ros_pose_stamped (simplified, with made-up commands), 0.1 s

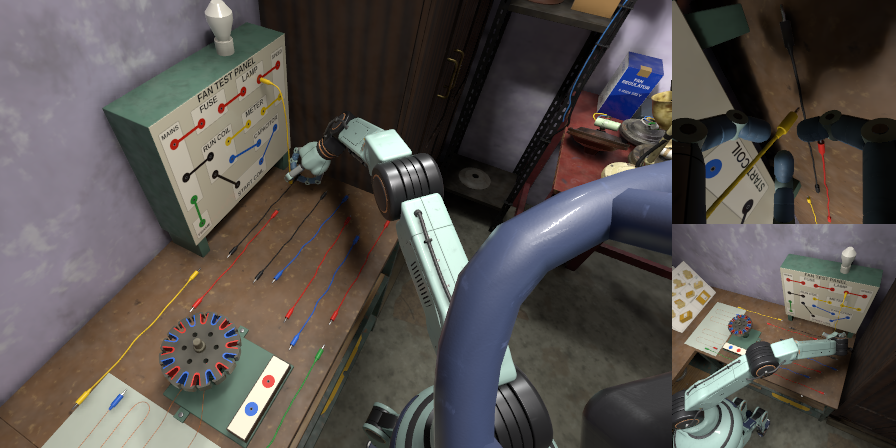R 596 -445 80, 60 14 -79, -64 68 -36, 26, tips 0 -21 132, 18 10 133, -18 11 133. Base. Camera 140 236 852, 26 -58 -77, -88 -46 5
pose: {position: {x: 0.5958, y: -0.4447, z: 0.0797}, orientation: {x: -0.395, y: 0.859, z: -0.063, w: 0.319}}
gripper: {position: 0.0263}
thumb: {thumb_x: 0.0000, thumb_y: -0.0212, thumb_z: 0.1322}
index: {index_x: 0.0182, index_y: 0.0105, index_z: 0.1326}
middle: {middle_x: -0.0184, middle_y: 0.0106, middle_z: 0.1325}
base: {forward: 0.0000, left: 0.0000, turn_left: 0.000}

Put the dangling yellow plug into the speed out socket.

pose: {position: {x: 0.6072, y: -0.4401, z: 0.0642}, orientation: {x: -0.395, y: 0.858, z: -0.060, w: 0.323}}
gripper: {position: 0.0262}
thumb: {thumb_x: 0.0000, thumb_y: -0.0208, thumb_z: 0.1323}
index: {index_x: 0.0182, index_y: 0.0105, index_z: 0.1325}
middle: {middle_x: -0.0181, middle_y: 0.0102, middle_z: 0.1325}
